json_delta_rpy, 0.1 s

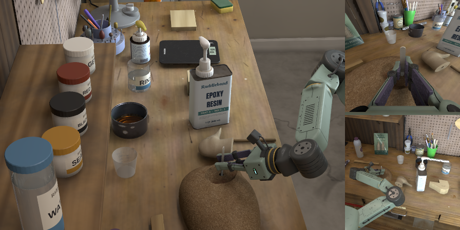R 749 -79 1002, 71 -52 -48, -59 -81 0, 8. Base. Camera 952 1031 1980, -5 -80 -59, -100 7 0

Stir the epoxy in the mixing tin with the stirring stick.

{"arm": {"position": {"x": -0.9, "y": 1.1, "z": -0.5}, "grip": 0.00}}
